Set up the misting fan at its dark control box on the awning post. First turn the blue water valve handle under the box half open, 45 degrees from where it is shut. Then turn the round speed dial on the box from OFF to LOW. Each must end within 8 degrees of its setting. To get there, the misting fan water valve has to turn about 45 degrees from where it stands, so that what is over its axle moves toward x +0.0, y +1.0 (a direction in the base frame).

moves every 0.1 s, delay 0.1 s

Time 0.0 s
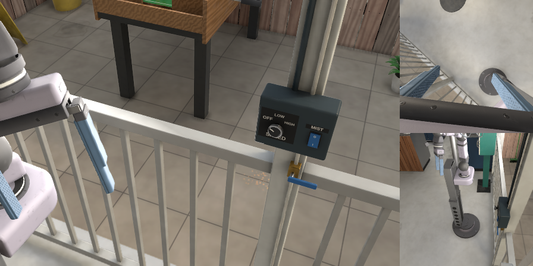C542 R452620344526594480404523483128e384584408

hold
R500502500
R500508500e500508500
R500516500e500517500
R500522500e500521500
R500525500e499520501
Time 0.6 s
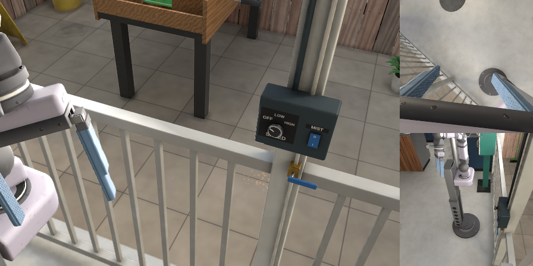C542 R452625344526594480404523483128e384587408

R500524500e499520501
R500521500e500520500
R500519500e500520500
R500519500e500520500
R500519500e500520500
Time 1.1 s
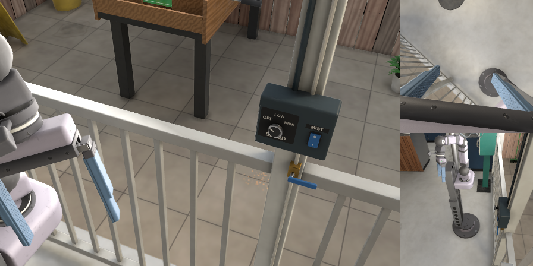C542 R452638344526594480404523483128e384598409

R500519500e500520500
R500516500e502520498
R500508500e502515498
hold
hold
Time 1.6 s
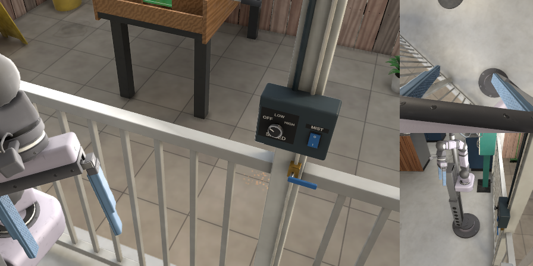C542 R452645344526594480404523483128e384609408

hold
hold
R507504504500500498500
R516508508499500496500
R527512513499500494500
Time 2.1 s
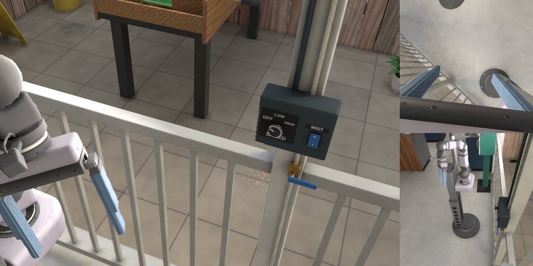C542 R454646345528594480405525483128e384609409

R536515517499500492500
R542518519498500489500
R544519521498500488500
R545520523498500488500
R546520523498500487492
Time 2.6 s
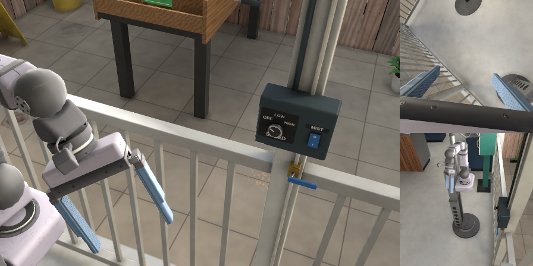C542 R475655356544587477410541482128e380609410

R546520523499499487500
R545520523499499487480
R545521523499499486500
R545521524500498486486
R545521524500497486500
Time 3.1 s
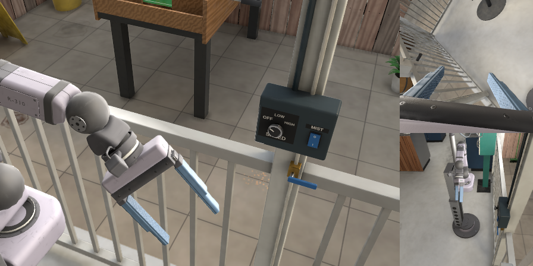C542 R499667369564573476423561480094e380609408

R545521524500497486486
R545521525502495485500
R543520525503494486485
R532515518503495490500
R520509511502496493500
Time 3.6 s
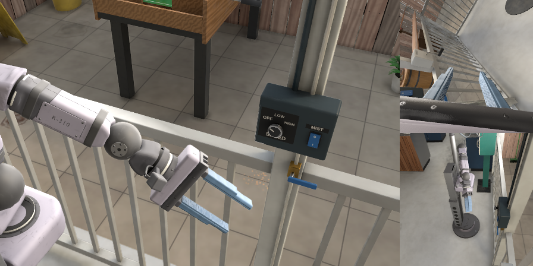C542 R522678383581556484442578477063e393609405

R513505507501497494500
R512506507501496496500
R513507508502496496500
R514507508503496496500
R517507509503495495487
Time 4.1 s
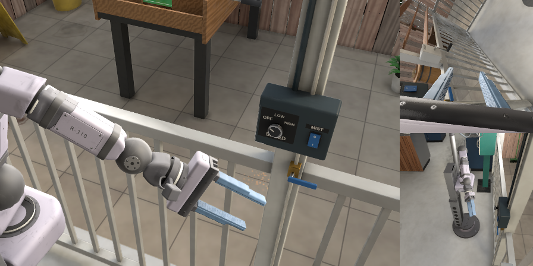C542 R531682388587548493451584477063e402610404

R526510515505492492500
R532515519507488490484
R533515520507487490500
R530514519508486491500
R528512518508486491500
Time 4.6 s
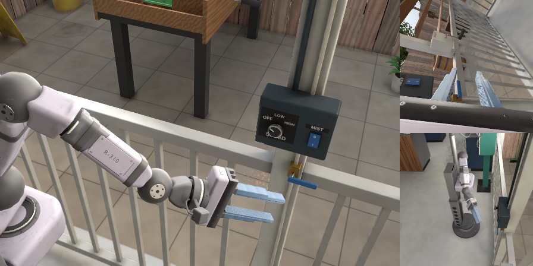C542 R545688397593535514468593479046e417615400

R526512517508486491500
R524511516508486492500
R522510516508486492500
R521510516508486492500
R519510515508486492500
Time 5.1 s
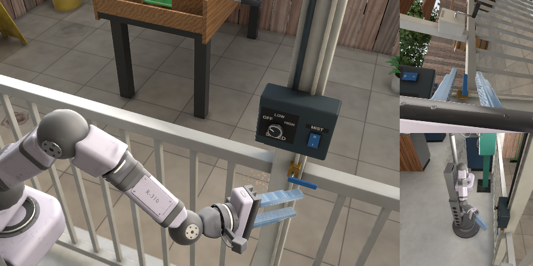C542 R558694407589516543488599489046e437630392

R516509513507487493500
R512507511506490494500
R509505509505493495500
R505503506503495497500
R502501502
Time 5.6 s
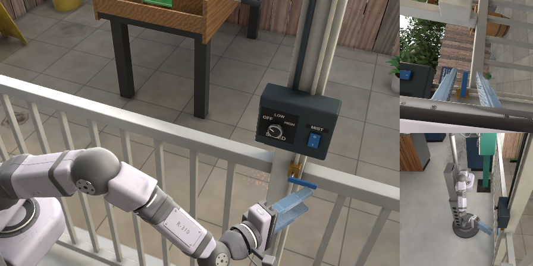C542 R565698413579501561499600499046e450649387

hold
R500500500
hold
R501500503
R504500511
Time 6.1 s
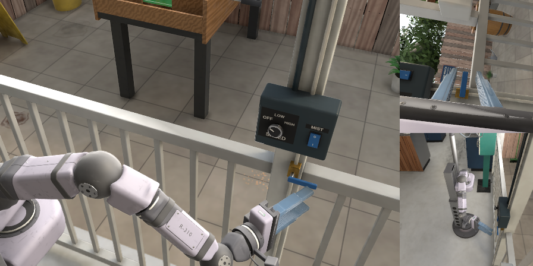C542 R565698414579500562500600500046e451651387

R507499520
R510499524
R510499523500501500500
R507500517
R504500510
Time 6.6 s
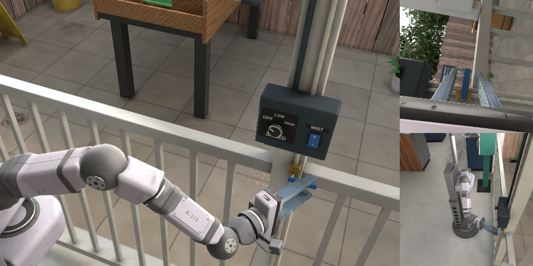C542 R569698424579500561500600500046e453652392

hold
hold
R500501500500500500460
R500500500500500500460
R500500500500500500465
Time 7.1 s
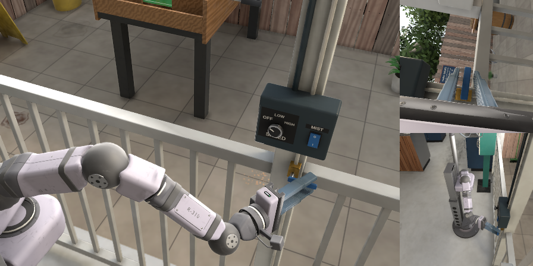C542 R570698426579500561500600500015e453652394

hold
hold
R500497500499500496500
R500495500497500493500
R499492500494499487500
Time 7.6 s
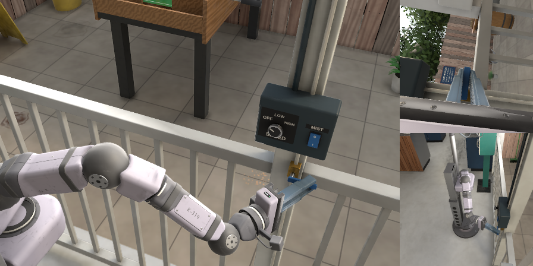C542 R570698426580499561501600500015e453652394

R499490500491499481500
R498489501491499479500
R497489501491499480500
R497489502491499480500
R496489502491499479500
